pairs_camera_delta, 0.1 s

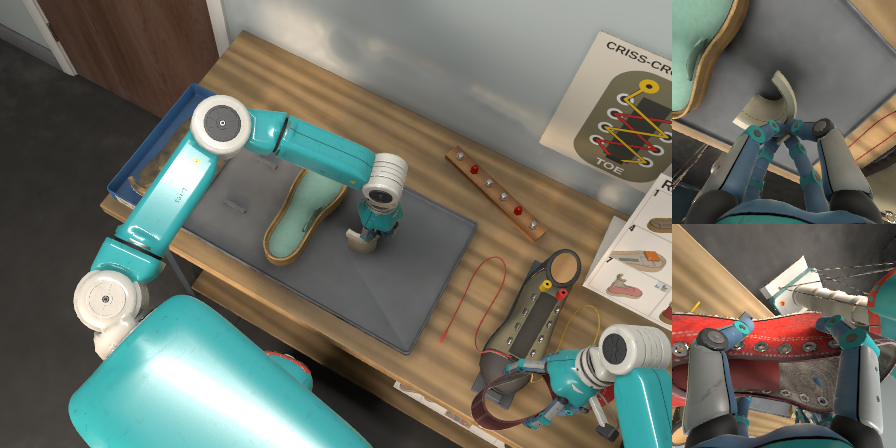R 324 272 1068, -37 47 80, -83 -56 -5, 93, tips 0 -50 124, 52 0 123, 0 56 124, -62 0 125. L 83 9 1333, 0 40 91, 66 -69 31, 13, tips 0 12 123, 6 0 123, 0 -14 122, -6 0 123. Base. Camera 1343, 1 -41 -91

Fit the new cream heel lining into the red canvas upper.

R: position x=+0 y=+0 z=+0 grip=-14 thumb thumb_x=+0 thumb_y=+25 thumb_z=-4 index index_x=-45 index_y=+0 index_z=-12 middle middle_x=+0 middle_y=-47 middle_z=-9 ring ring_x=+49 ring_y=+0 ring_z=-5 | L: position x=+0 y=+0 z=-1 grip=-13 thumb thumb_x=+0 thumb_y=-14 thumb_z=-9 index index_x=-25 index_y=+0 index_z=-17 middle middle_x=+0 middle_y=+21 middle_z=-13 ring ring_x=+21 ring_y=+0 ring_z=-16 | base forward=+0 left=+0 turn_left=+0.0
